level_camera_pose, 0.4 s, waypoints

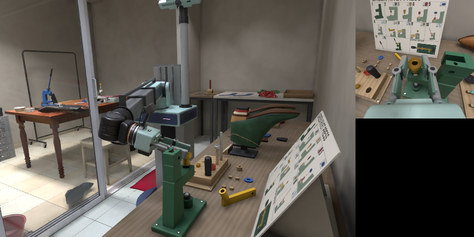R 9 231 617, 93 28 -22, -23 0 -97, 30. Base. Camera 420, -1 22 98, 100 3 0
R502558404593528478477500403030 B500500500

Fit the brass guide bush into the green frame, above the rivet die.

R502559405593528478477500403000
